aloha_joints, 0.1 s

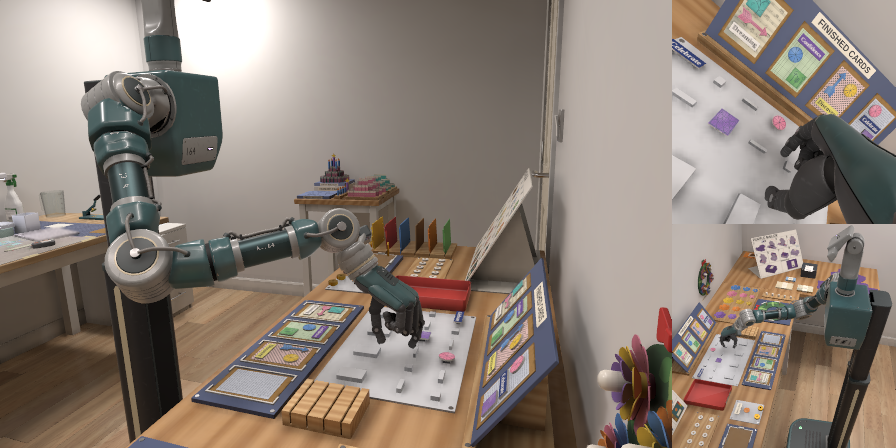R joints 27 30 -38 94 17 -69 40, 584 -145 38, -2 0 -100, 100 -5 -2, 25, tips 15 19 124, 15 75 125, 6 43 74, -10 40 66, -21 39 60. Torso joints 776. Base. Camera 740 -919 420, -31 93 -21, 95 31 -4
[0.474, 0.524, -0.668, 1.638, 0.293, -1.210, 0.702, 0.26, 0.015, 0.019, 0.124, 0.015, 0.075, 0.125, 0.006, 0.043, 0.074, -0.010, 0.040, 0.066, -0.021, 0.039, 0.060, 0.776, 0.000, 0.000, 0.000]

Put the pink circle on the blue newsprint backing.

[0.584, 0.442, -0.691, 1.434, 0.293, -1.123, 0.657, 0.26, 0.015, 0.020, 0.124, 0.015, 0.075, 0.125, 0.006, 0.043, 0.074, -0.010, 0.040, 0.066, -0.021, 0.039, 0.060, 0.777, 0.000, 0.000, 0.000]
